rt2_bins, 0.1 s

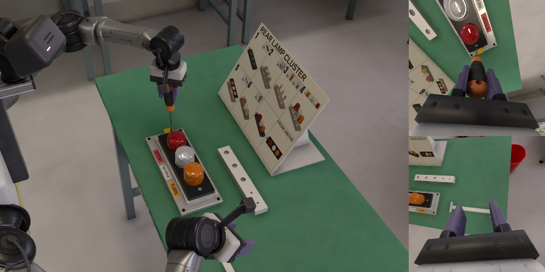R 500 -328 1061, 70 17 -69, 23 -97 0, 48. L 557 223 1034, 0 0 -100, -78 62 0, 31. Base. Camera 171 -854 1979, 30 65 -70, 91 -41 1

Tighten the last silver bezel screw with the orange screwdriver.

0 128 128 128 128 128 128 124 128 128 128 128 130 83 255 128 128 128
